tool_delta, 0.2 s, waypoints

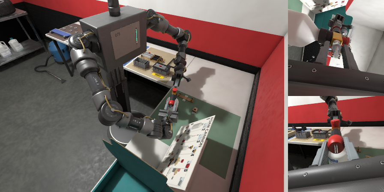R 163 685 568, 32 -3 95, 94 -15 -32, 36. L 211 682 712, -32 3 -95, 2 -100 -4, 31. Base. Camera 907, -1 73 68, 100 1 0

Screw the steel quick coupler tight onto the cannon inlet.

R500500499500499501491 L500500499500500392500 B500500500
